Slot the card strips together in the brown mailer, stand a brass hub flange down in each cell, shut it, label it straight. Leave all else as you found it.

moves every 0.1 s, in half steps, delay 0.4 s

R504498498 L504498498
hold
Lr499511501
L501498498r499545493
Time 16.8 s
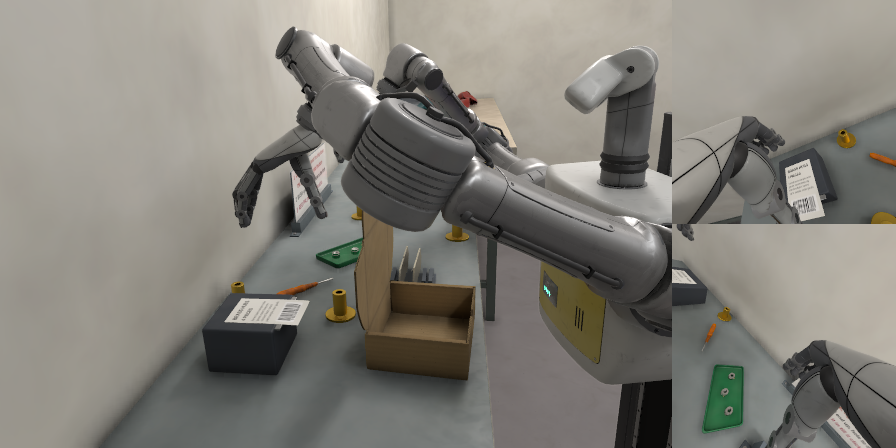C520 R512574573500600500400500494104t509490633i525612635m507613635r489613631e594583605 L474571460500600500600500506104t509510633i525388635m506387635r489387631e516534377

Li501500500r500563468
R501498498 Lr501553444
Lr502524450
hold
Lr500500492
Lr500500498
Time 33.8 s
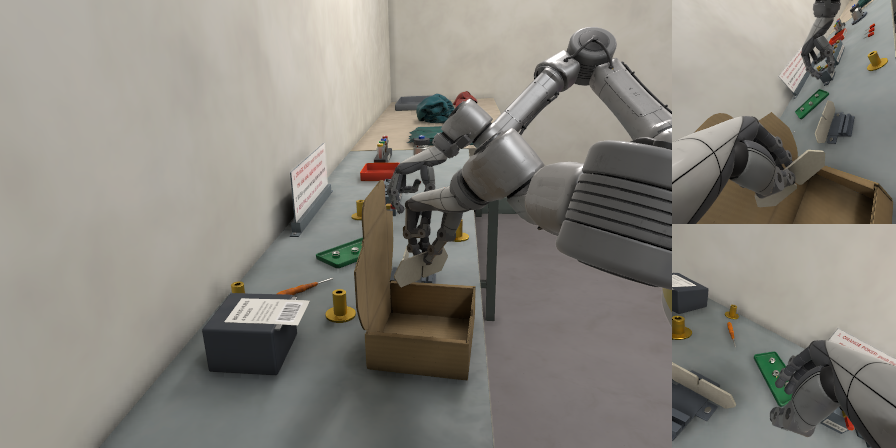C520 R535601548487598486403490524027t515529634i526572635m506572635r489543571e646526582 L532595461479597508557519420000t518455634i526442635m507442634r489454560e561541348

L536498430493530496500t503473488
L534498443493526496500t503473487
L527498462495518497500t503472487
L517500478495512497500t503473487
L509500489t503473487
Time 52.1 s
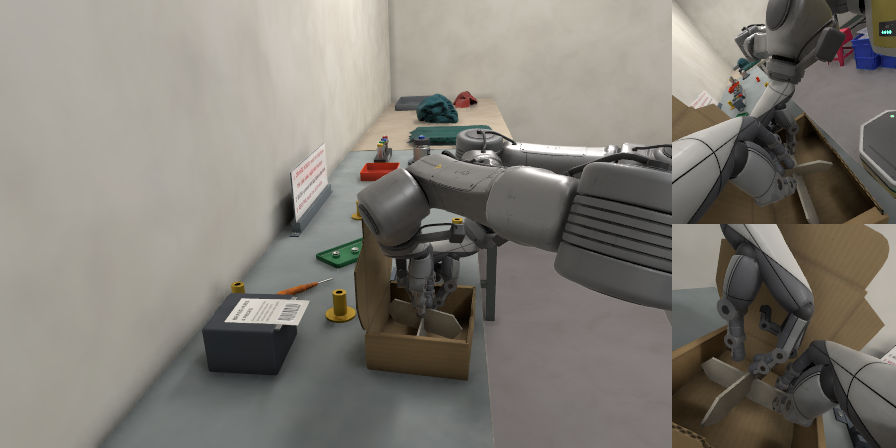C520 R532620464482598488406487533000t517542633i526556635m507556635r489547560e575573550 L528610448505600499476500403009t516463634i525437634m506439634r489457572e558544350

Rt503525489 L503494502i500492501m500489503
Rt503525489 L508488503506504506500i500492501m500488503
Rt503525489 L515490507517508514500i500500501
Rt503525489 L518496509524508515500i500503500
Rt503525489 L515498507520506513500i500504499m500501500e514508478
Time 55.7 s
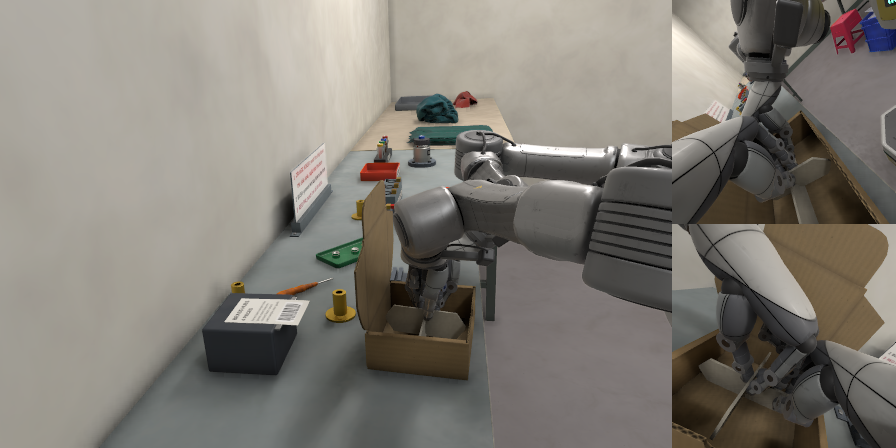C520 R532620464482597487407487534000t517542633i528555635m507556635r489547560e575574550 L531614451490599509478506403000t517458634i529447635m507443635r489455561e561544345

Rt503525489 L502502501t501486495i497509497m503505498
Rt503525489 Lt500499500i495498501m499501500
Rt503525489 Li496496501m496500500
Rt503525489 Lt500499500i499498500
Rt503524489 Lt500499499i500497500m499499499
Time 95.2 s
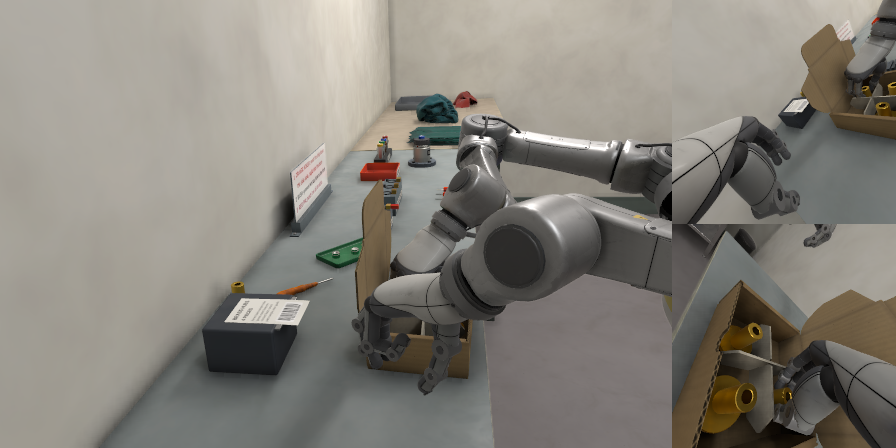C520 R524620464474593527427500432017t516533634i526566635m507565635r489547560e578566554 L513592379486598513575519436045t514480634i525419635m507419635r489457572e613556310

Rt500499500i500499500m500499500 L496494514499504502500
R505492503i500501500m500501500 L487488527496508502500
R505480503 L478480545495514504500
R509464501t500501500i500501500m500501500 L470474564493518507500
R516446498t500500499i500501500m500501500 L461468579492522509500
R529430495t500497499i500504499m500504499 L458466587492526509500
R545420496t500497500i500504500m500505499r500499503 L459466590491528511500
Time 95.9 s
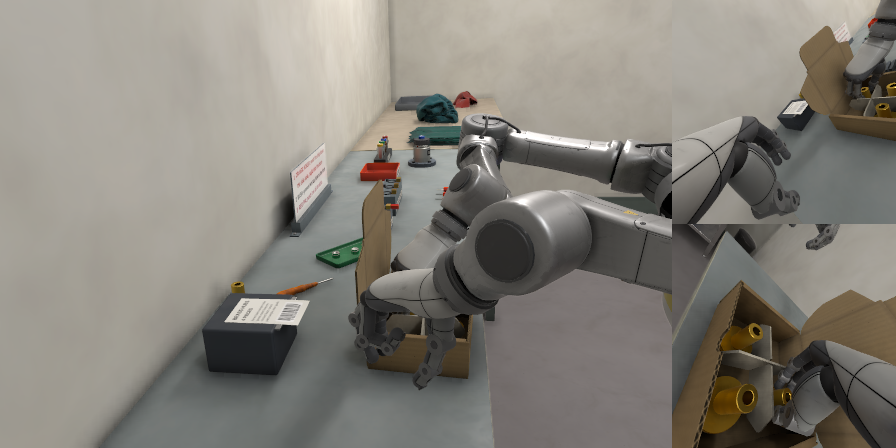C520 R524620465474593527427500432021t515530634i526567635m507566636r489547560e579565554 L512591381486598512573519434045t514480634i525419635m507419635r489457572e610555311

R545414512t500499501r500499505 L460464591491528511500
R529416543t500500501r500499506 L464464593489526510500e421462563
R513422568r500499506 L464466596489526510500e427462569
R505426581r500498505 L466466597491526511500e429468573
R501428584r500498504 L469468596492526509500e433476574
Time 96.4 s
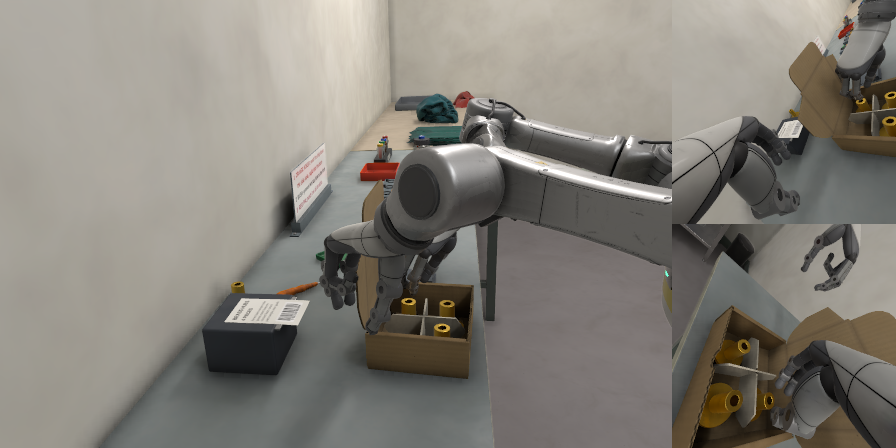C520 R530605464474593527427499432026t515528633i526571635m507571635r489547561e581555555 L501584402481598508555517418045t514480634i525419635m507419635r489457572e590546321

R498428580 L473468594492526509500e436480578
R498428580 L477472587492524509500e442484575
R497428582 L482476576495522508500e452488567
R496428583 L489482557496516507500
R495428582 L494488539497510505500
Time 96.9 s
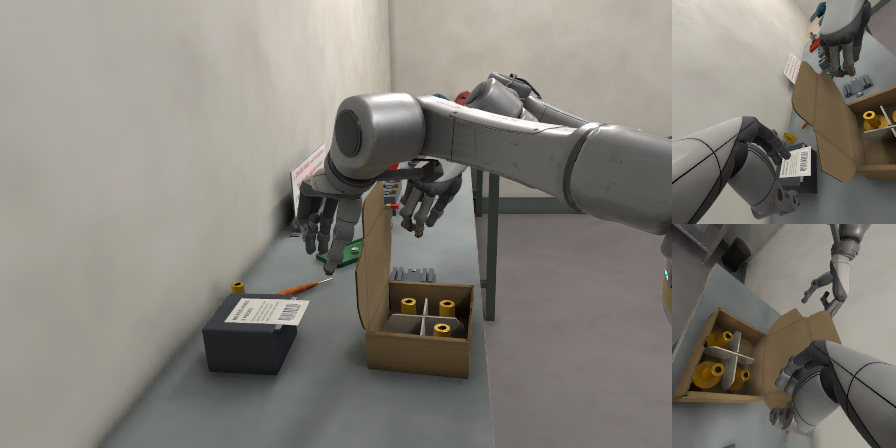C520 R533584481474593527427499432028t515528634i526572635m507572635r489544570e594544568 L490575427475597504532512406045t514480634i525419635m507419635r489457572e571537339

R496434576 L499494521498506503500
R495444566
R495454552e524488511 L503498499
R500468533
R501482517
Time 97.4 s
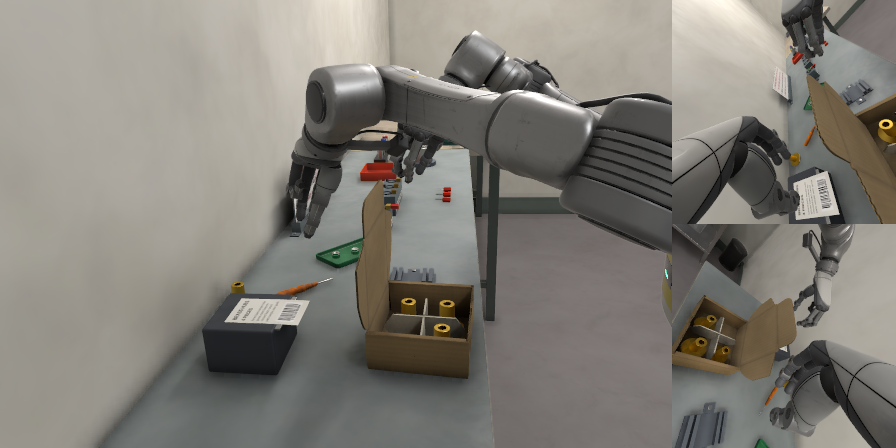C520 R532565503474593527427499432028t515528634i526572635m507572635r489543571e609539579 L485570445470595503514508401045t514480634i525419635m507419635r489457572e561534354

hold
hold
hold
R504498500
hold
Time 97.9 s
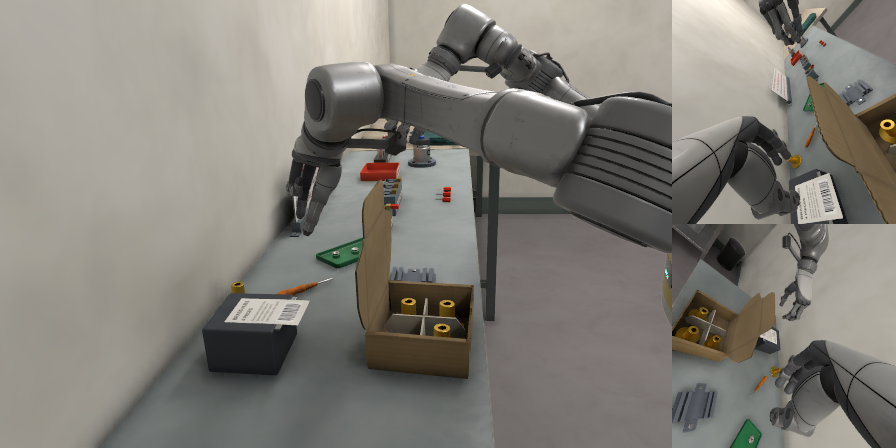C520 R531555515474593527427499432028t515528634i526572635m507572635r489543571e615536582 L485569446469595504513508401045t514480634i525419635m507419635r489457572e560534355

hold
R503498499 L503496499
hold
hold
hold
B503502498
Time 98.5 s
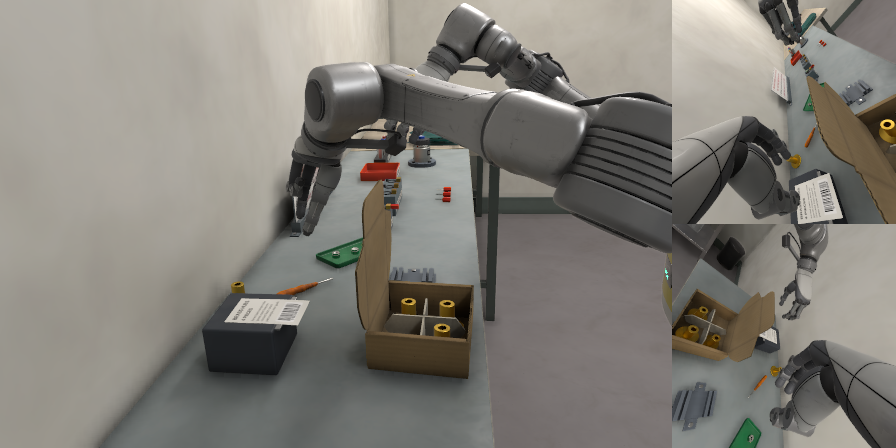C520 R531555515474593527427500432028t515528634i526572635m507572635r489543571e615536582 L485570446469595504513508401045t514480634i525419635m507419635r489457572e560534355

B511508491
B523516481
B535523472
B543528467
R497502498 B546531464
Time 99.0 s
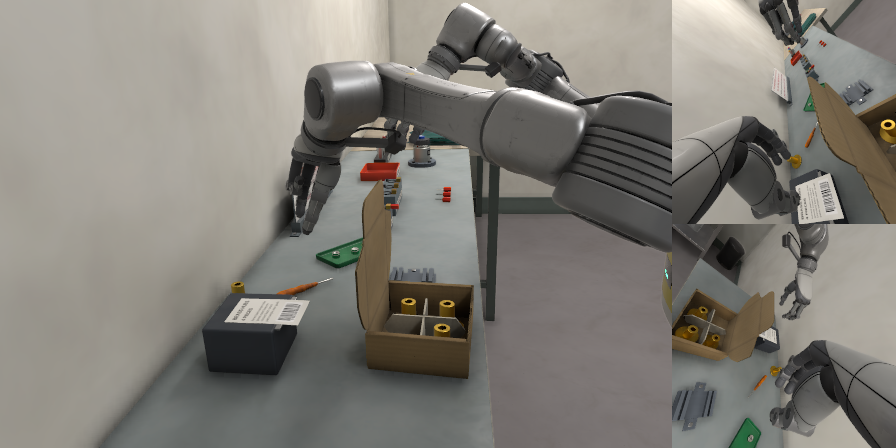C520 R530555515474593527426499432028t515528634i526572635m507572635r489543571e615536582 L485569446469595504513508401045t514480634i525419635m507419635r489457572e560534355

B546530464
B542528467
B534523473
B523516481
B511507491
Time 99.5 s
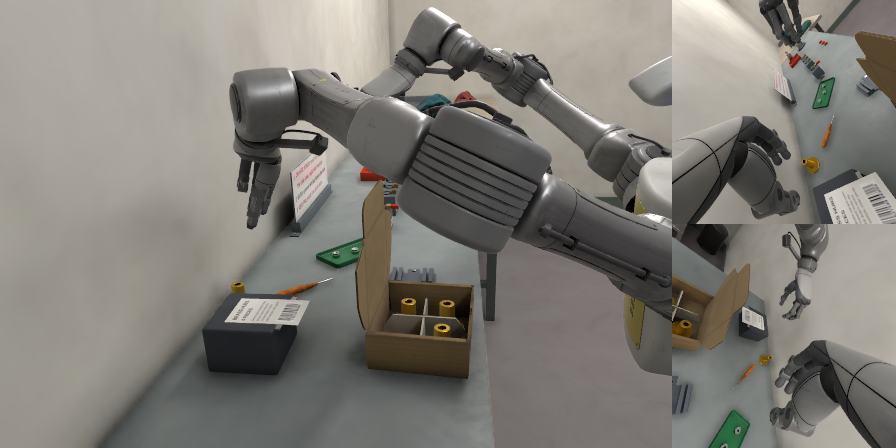C520 R513556524478593530419500441028t515528634i526572635m507572635r489543571e607536581 L460570461470595507501508400045t514480634i525419635m507419635r489457572e529534361

hold
hold
hold
hold
hold
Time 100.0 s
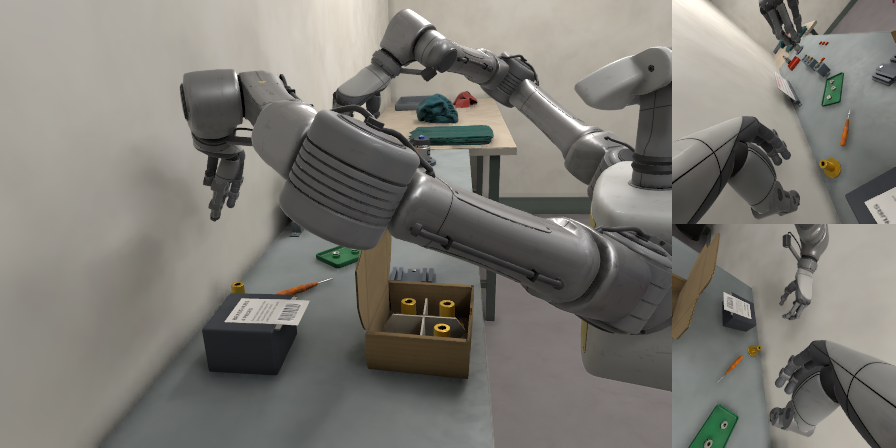C520 R504555530480593532415500447028t515528634i526572635m507572635r489543571e601536581 L446570471471595509494508400045t514480634i525419635m507419635r489457572e504534367

hold
hold
L504504505499502502500
L501514513499504502500
L495530526499506502500
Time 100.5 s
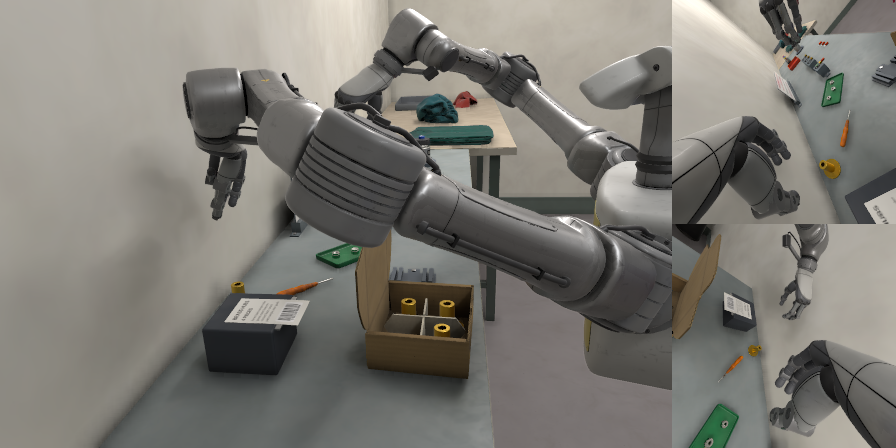C520 R505555530480593532415500447028t515528634i526572635m507572635r489543571e601536580 L447570471471595509494508400045t514480634i525419635m507419635r489457572e504534368

L495542537498510503500
L493556548497514505500
L493566555496516507500e473524554
L493574559496516507500
L494572561497516508500
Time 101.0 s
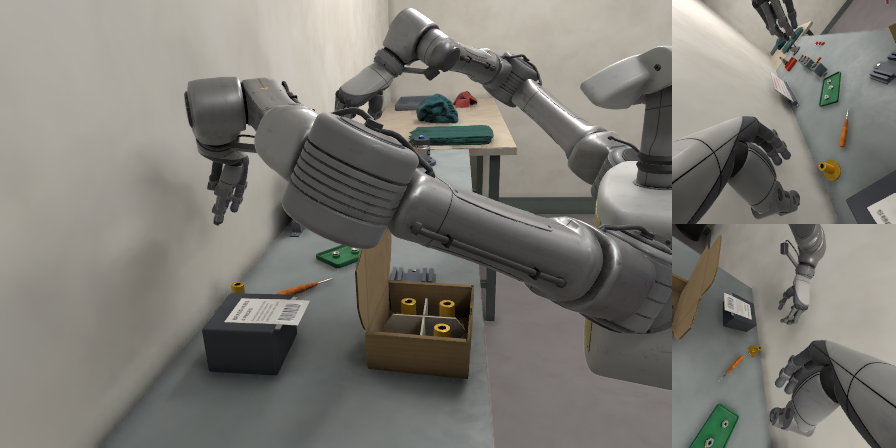C520 R505555530480593532415500447028t515528634i526572635m507572635r489543571e601536580 L446574475470595509490507401045t514480634i525419635m507419635r489457572e502535370

L492574552497514508500
L496572540497512505500e479534548
L498568525498508503500
L501558510
L502542501
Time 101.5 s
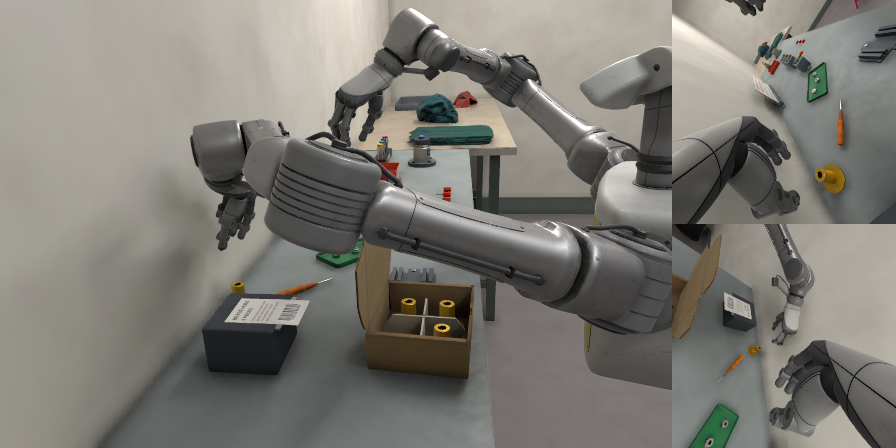C520 R505555530480593532415500447028t515528634i526572635m507572635r489543571e601536580 L444593490466594510476502403045t514480634i525419635m507419635r489457572e495542383

L503524499
L504510498
hold
hold
hold
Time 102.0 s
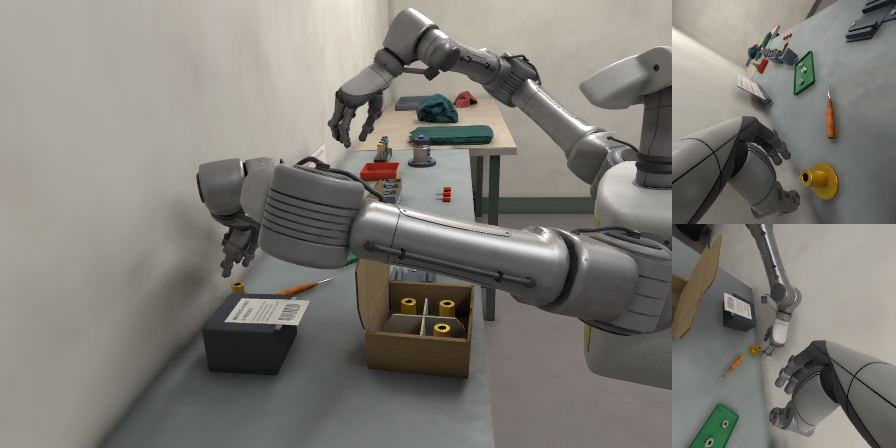C520 R505555530480593532415500447028t515528634i526572635m507572635r489543571e601536580 L443609495465593511471500404045t514480634i525419635m507419635r489457572e492549389

L501510498t500497500i500503500m500503500
L501524498502502501500t501496500i500505500m500505500
L503534499t501496500
L501538498t501496500i500505500m500505500e495514508
L503536499i500505500m500505500e495512511
L503526499t500497500i500505500
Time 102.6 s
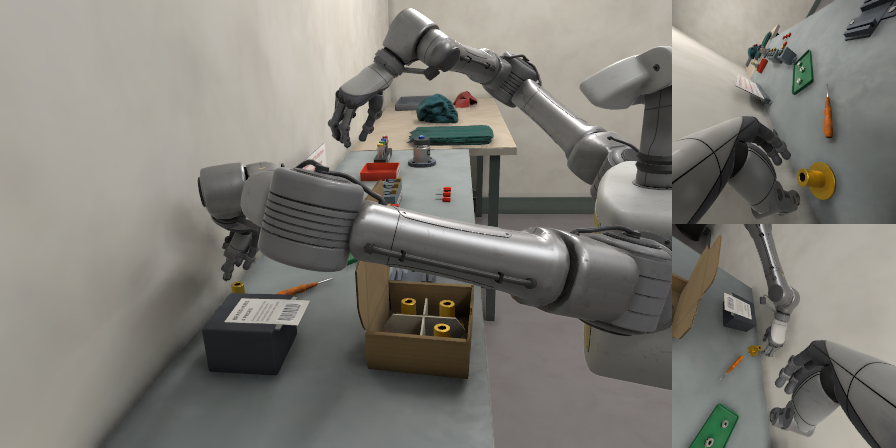C520 R505555530480593532415500447028t515528634i526572635m507572635r489543571e601536580 L443610495465593511471500404043t514479634i525420635m507419635r489457572e491551389

L503514499t500497500i500505500m500505500
Lt501497500i500505500m500505500
Lt501496500i500505500m500505500
Li500505500m500505500
Lt500499500i500501500m500505500
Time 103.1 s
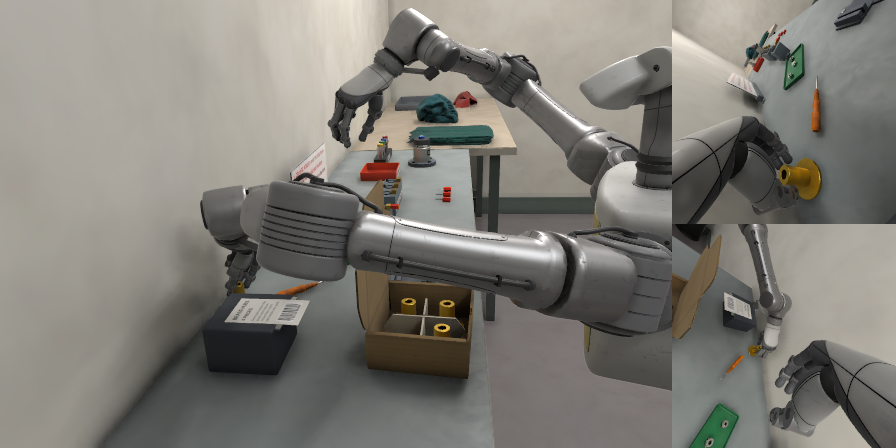C520 R505555530480593532415500447028t515528634i526572635m507572635r489543571e601536580 L443620495465593512470501405030t515474634i525428635m507427635r489457572e490554389

Lt500501500m500505500
Lt500496499i500504499m500501499
Lt501485496i499509497m500505497r500500497
Lt502483496m500505497
Lt502481495i498509497m500507497r500500497
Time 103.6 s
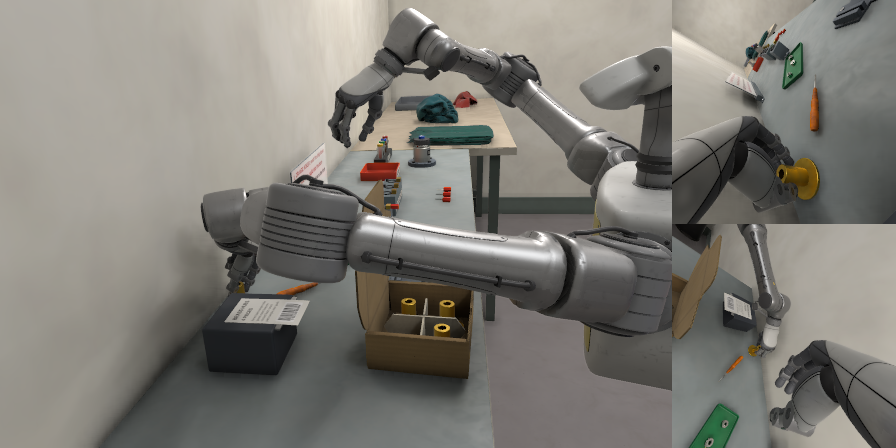C520 R505555530480593532415500447028t515528634i526572635m507572635r489543571e601536580 L443620495465593512470501405021t515471634i526433636m507434635r489457572e490554390

Lt502481495i498509497r500500497
L503496499t502482495i498510497r500500497
L503488499t501482495m499508497r500500497
L504474498t501482495r500499497
L508450498t502481494i498511496m499508496r500499497
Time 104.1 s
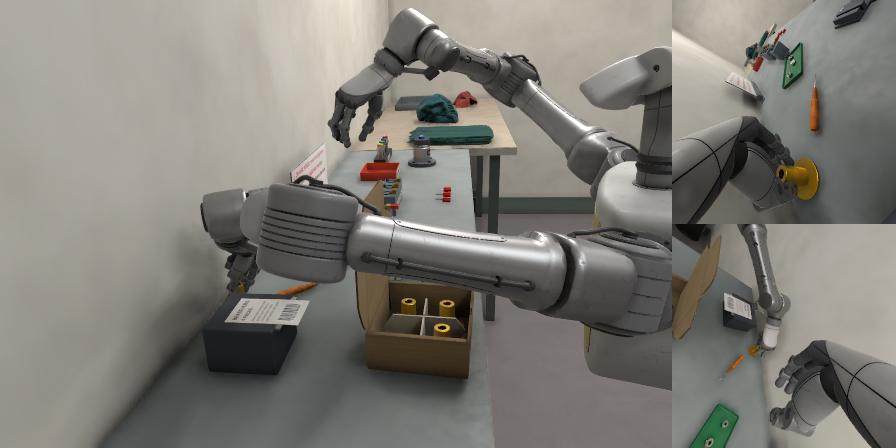C520 R505555530480593532415500447028t515528634i526572635m507572635r489543571e601536580 L443620495465593512470501404018t515469634i526435635m507436635r489457568e490554390

R503498499 L513428499t502481494r500499497
L515408495t502478493i498512496m500509496r500499497e511466498
L515400488500498500500t502475491i498513495m500510495e515456495
L513410465500488500500t502474491i498514495m500511495r500499498
L511430438498480499500t502475491r500498499
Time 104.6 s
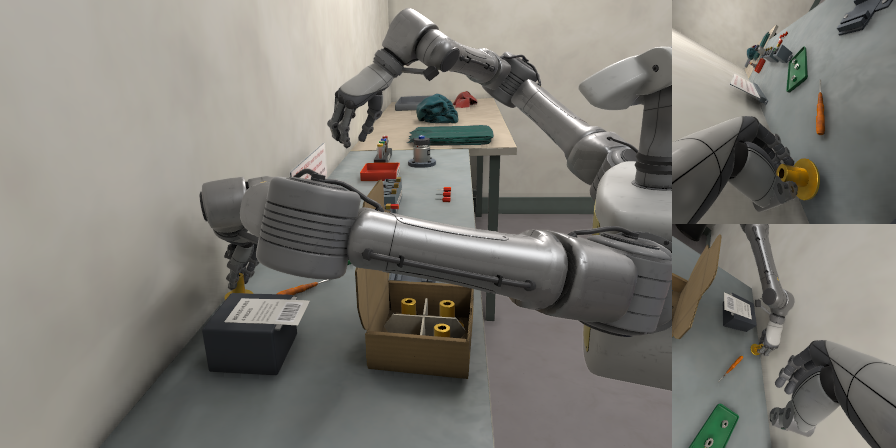C520 R505555530480593532415500447028t515528634i526572635m507572635r489543571e601536580 L443613495465593512470501405017t515469634i526434635m506436635r489456563e491552389

L506458413498472499500t502475491
L500478400500468500500t502475491
L498488396500466500500t502475491e537482421
L500490397500466500500t502475491e538486427
L500490400500466500500t502475491e537496428
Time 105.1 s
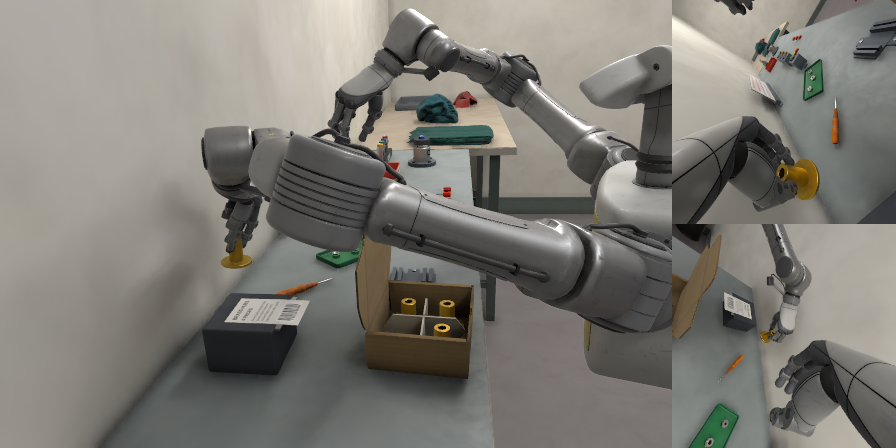C520 R505555530480593531415500447028t515528634i526572635m507572635r489543571e601536581 L446592485464593507480500402017t516468634i526435635m507436635r489454560e496541381

L501490403498468499500t502475491e535502435
L500490412498470499500t502475491e530504446
L501492429498476499500t502475491e524504459
L502492453499484502500t502475491
L501494472499490502500t502475491
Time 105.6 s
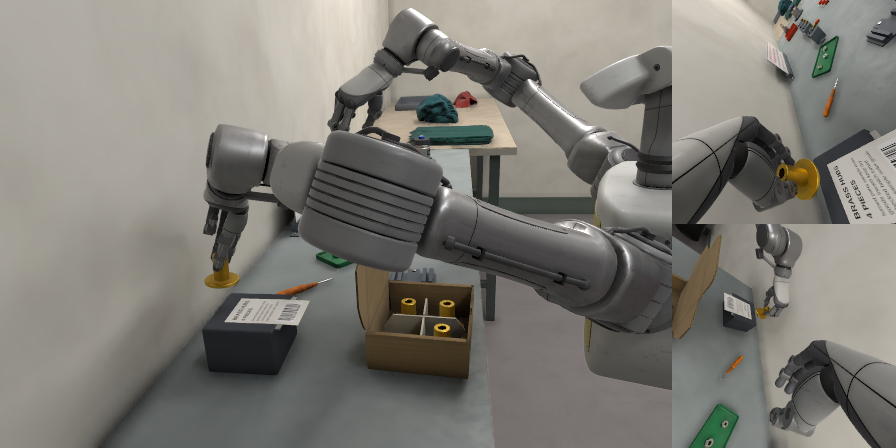C520 R505555530480593532415500447028t515528634i526572635m507572635r489543571e601536581 L445589457463593497512501401017t516468634i527435635m507436635r489453560e506537359

L503496488t502475491
L502496497498498499500t502475491
Lt502475491
Lt502475491
Lt502475491
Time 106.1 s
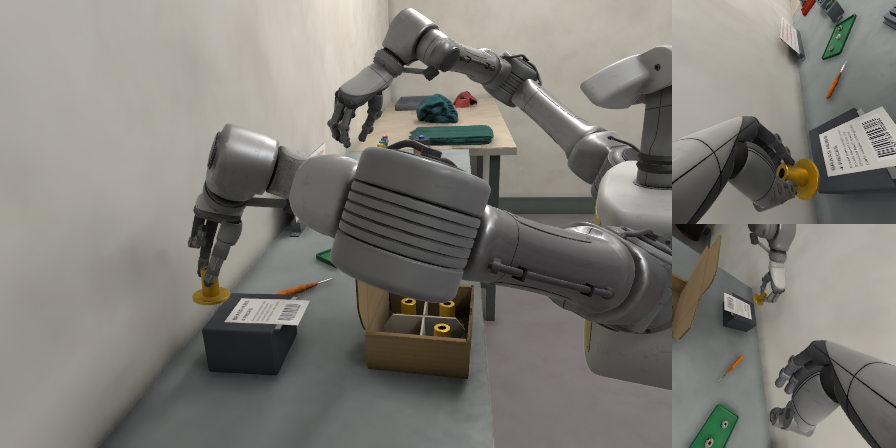C520 R505555530480593532415500447028t515528634i526572635m507572635r489543571e601536581 L445588442464593490529501404017t516468634i527435635m507436635r489453560e513538347

Lt502475491 B494499503
Lt502475491 B483498508
Lt502475491 B470496514
L512490496t502475491 B458494519
Lt502475491i497515495 B449493523
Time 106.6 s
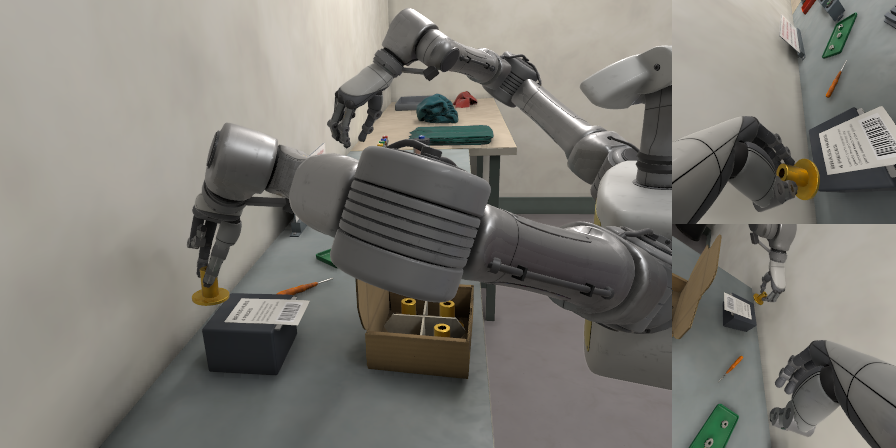C520 R505555530480593532415500447028t515528634i526572635m507572635r489543571e601536580 L445588442465593489529500404017t516468634i527435635m507436635r489453560e513538347

Lt502475491 B442492526
Lt502475491 B438491528
Lt502475491 B436491530
Lt502475491 B437491530
Lt502475491 B440491528
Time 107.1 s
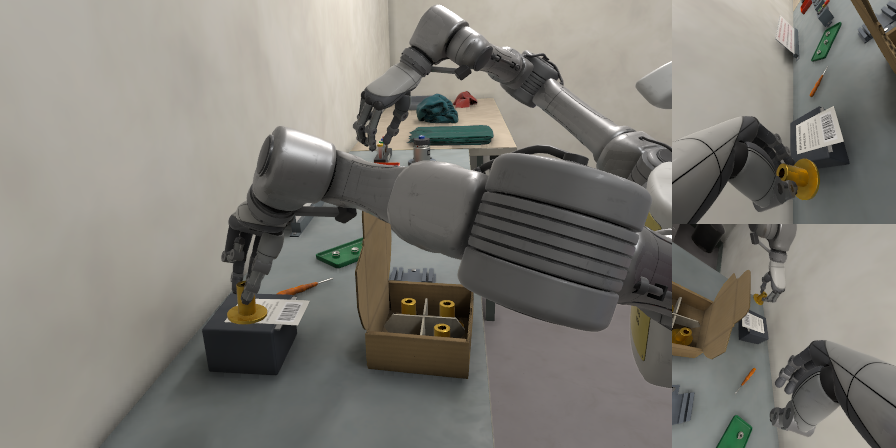C520 R520555515478593530419500442028t515528634i526572635m507572635r489543571e610536573 L465588423465593487535500406017t516468634i527435636m507436635r489453560e536538334

Lt502475491 B445492525
Lt503475491 B453494522
Lt503475491 B463495517
Lt503475491i496515494 B474496512
Lt503475491 B487498506
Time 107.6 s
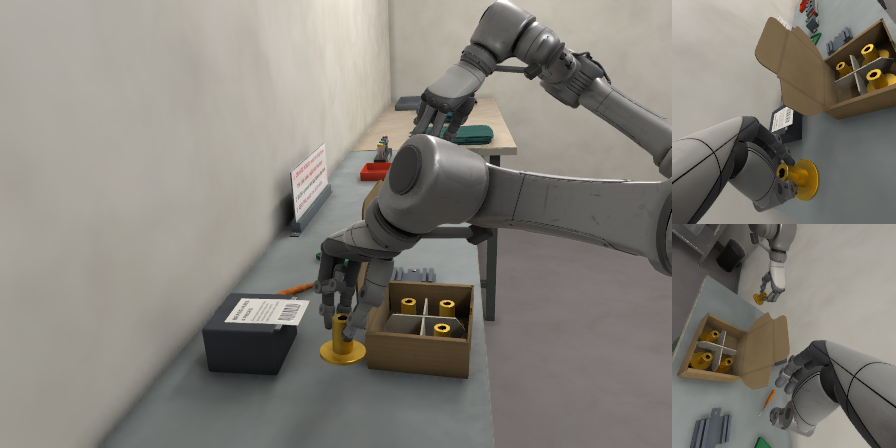C520 R544555492475593528426500433028t515528634i526572635m507572635r489543571e628536560 L500588395467593484545500411017t516468634i527435636m507436635r489453560e579538315

Lt503475491
Lt503475491m499510495
Lt503475491
Lt503475491
Lt503475491
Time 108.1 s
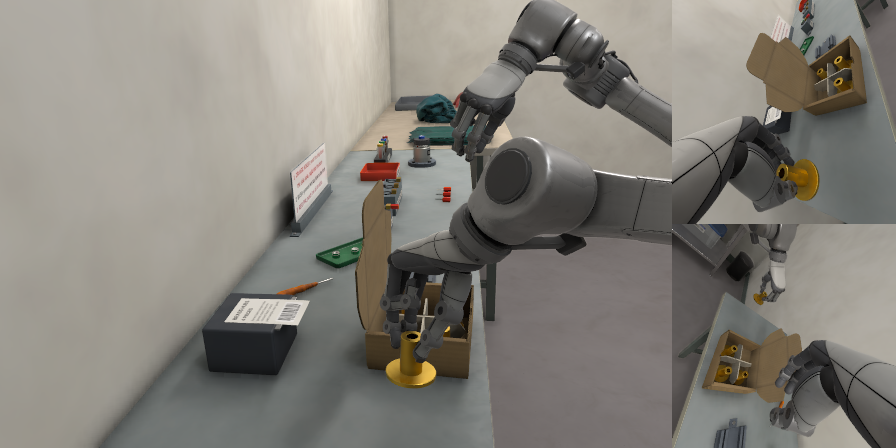C520 R556555484473593527429500430028t515528634i526572635m507572635r489543571e638536554 L516588385467593482549500413017t515468634i526435636m507436635r489453560e603538307

Lt502475491
Lt502475491
Lt502475491
Lt502475491
Lt502475491
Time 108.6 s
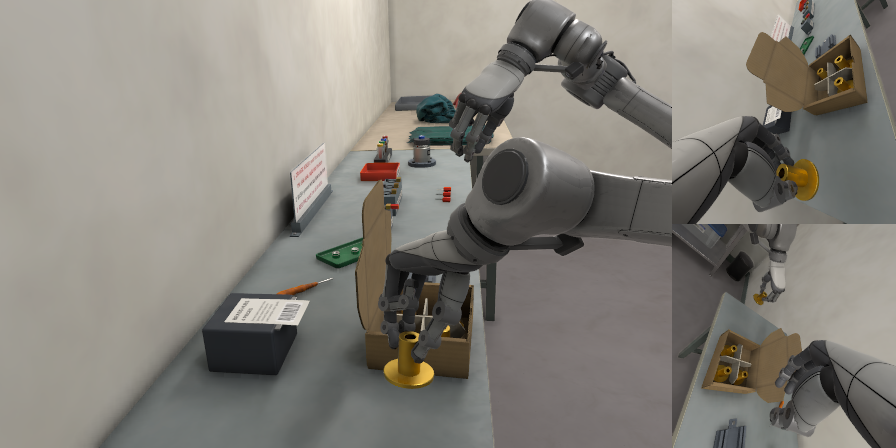C520 R556555484473593526429500430028t515528634i526572635m507572635r489543571e638536554 L516588385468593482549500413017t515468634i525435636m506436635r489453560e603538307

R501500503499502502500t499497500i499504500m500504500 L505496508t502475491m500510496
R493504507497504505500t499493500i499507500m500507500 L504498517500502500500t502475491
R480514516492510509500t499492500i500508500m500508500 L504500534500504500500t502475491
R468522524487516513500 L506502554500506500500t502475491
R460528529484520518500 L508504576500508500500t502475491
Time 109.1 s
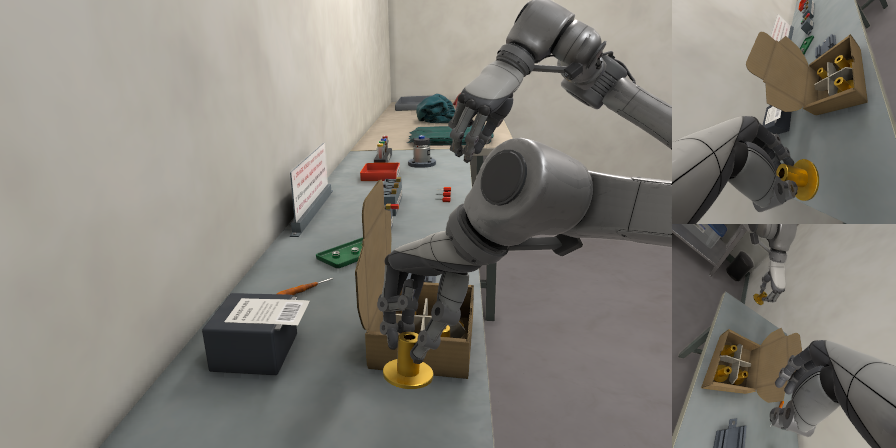C520 R555555484473593526429500430028t515528634i526572635m507573635r489543571e638536554 L516588385468593482549500413017t515468634i525435636m506436635r489453560e603538307

R456532531483522520500 L510506592500510500500t502475491e456488553
R453534532480522520500 L510508599500510500500t502475491e457486560
R452534531480522520500 L511508600501510503500t502475491e456488564
R453534529481524521500 L511510600502512501500t502475491
R453536525481524521500 L510510599502512501500t502475491
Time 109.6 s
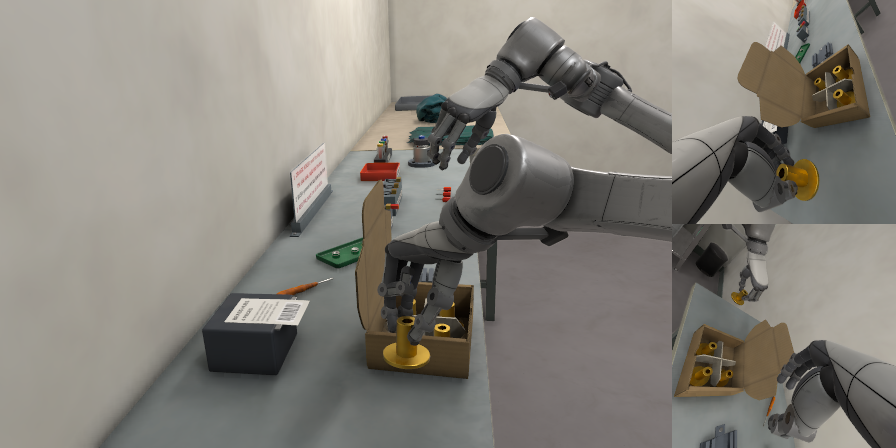C520 R547561489466592521421485441045t514520634i526581635m507581635r489543571e638542558 L517590399467593484545500411017t516468634i525435636m507436635r489453560e598537313

R454538523481524521500 L508510598500510500500t502475491
R453540522481522521500 L506510597500510500500t502475491e460500577
R452542519481522521500 L507518585502510501500t501475491e466504568
R453544517481524521500 L505530565502508501500t501475491
R456544510481524521500 L502532537t501475491
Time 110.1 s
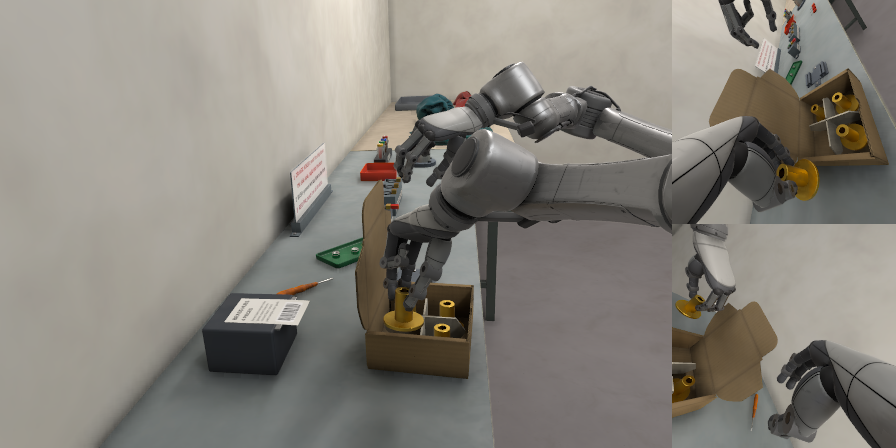C520 R533570496454588513415461464045t514520634i526581635m507581635r489543571e637555562 L518593426465593487536500407017t516468634i525435636m507436635r489453560e587534329

R459542509484522521500 L502526511502502501500t501475491
R468532505487518516500 L503514499t501475491
R479520503491512511500e482536488 L504504498t501475491
R492510502496506507500e490518493 Lt501475491
R500504500 Lt501475491
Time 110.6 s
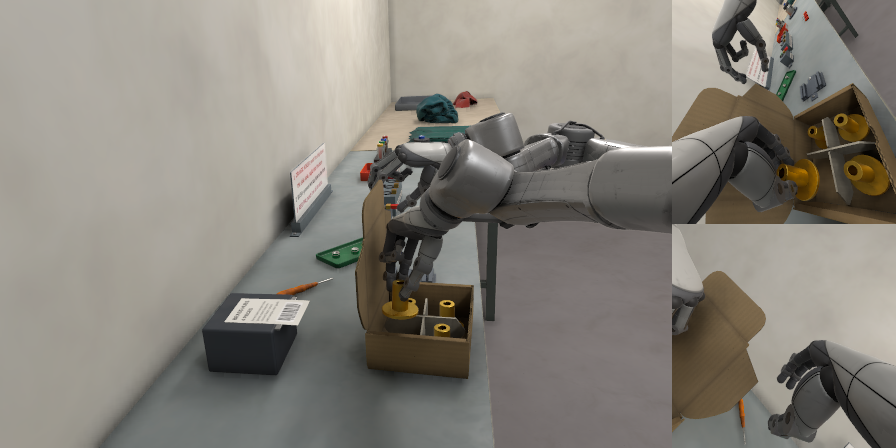C520 R519582501441580510420441490045t514520634i526581635m507581635r489543571e630574562 L519600444465593489530500405017t516468634i525435636m507436635r489453560e579536345

Lt501475491
Lt501475491
Lt501475491
Lt501475491
R501496498 Lt501475491
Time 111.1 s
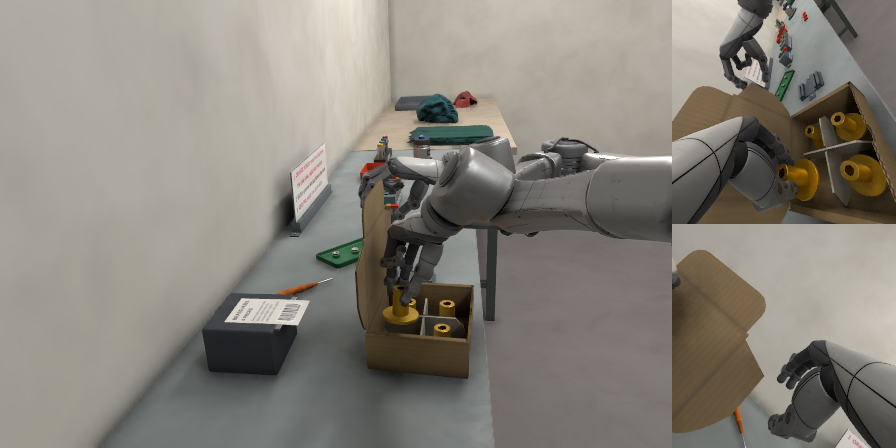C520 R515586502436576510423436500045t514520634i526581635m507581635r489543571e627583560 L519602444465593490529500404017t516468634i525435636m507436635r489453560e578538344

R499496497 Lt501475491
L501498498t501475491
Lt501475491
Lt501475491
Lt501475491
L503498499t501475491
L503506499t501475491
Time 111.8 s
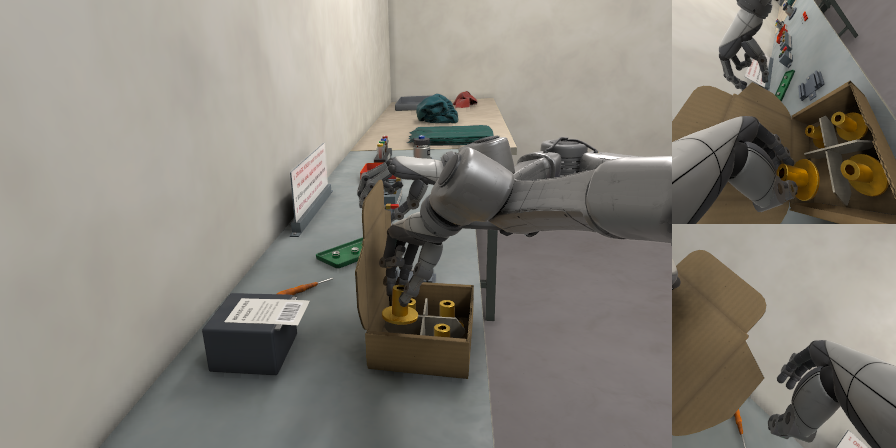C520 R514586502436576510423436499045t514520634i526581635m507581635r489543571e627583560 L519602443465593490529500404017t516468634i525435636m507436635r489453560e578538344

L500516500t501475491
L500530500t500475491
L500540500498500499500t500475491
L500544500t500475491
L501544498t500475491e487526506
L503540499t500475491e488524504
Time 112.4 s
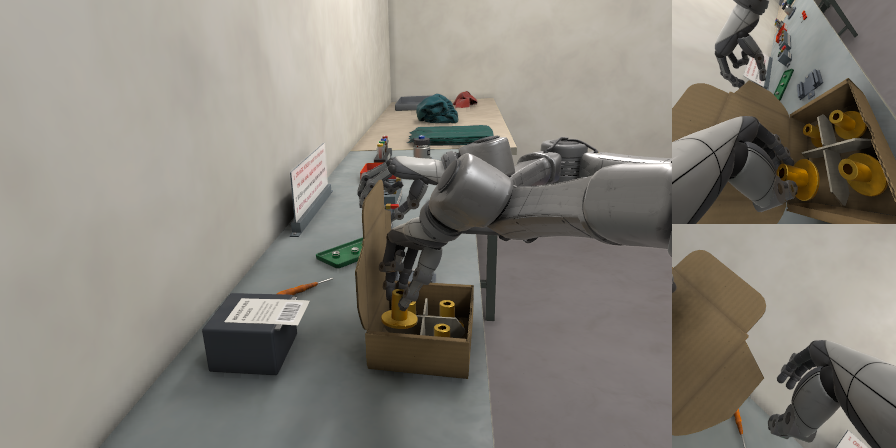C520 R514586502436576510423436499045t514520634i526581635m507581635r489543571e627583560 L519604444464593490529500404017t516468634i525435636m507436635r489453560e577539344

L503532499t500475491e490520505
L503522499t500475491
L503514499t500475491
L503506499t500475491
Lt500475491
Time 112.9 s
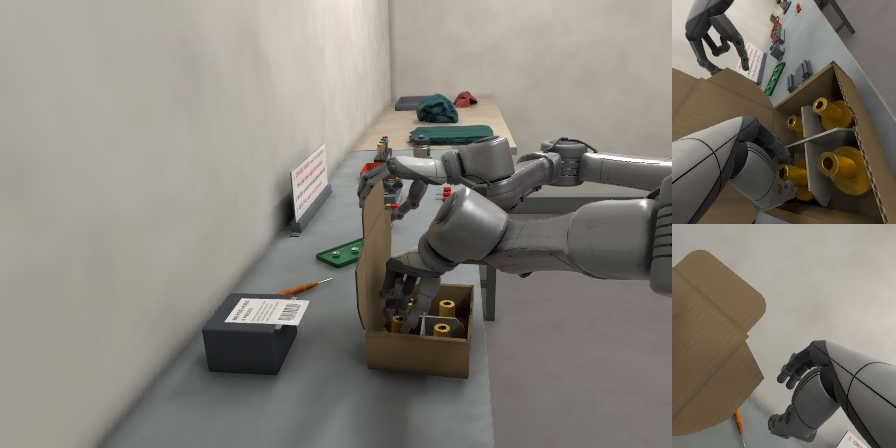C520 R514586502436576510423436499045t514520634i526581635m507581635r489543571e627583560 L518617444465593489529499404017t516468634i525435636m507436635r489453560e574545345

Lt500475491
Lt500475491
Lt500482495i498511496m500507497
L503494499t500495499i500503499m500502499
L504486498t500501500i500499500m500499500
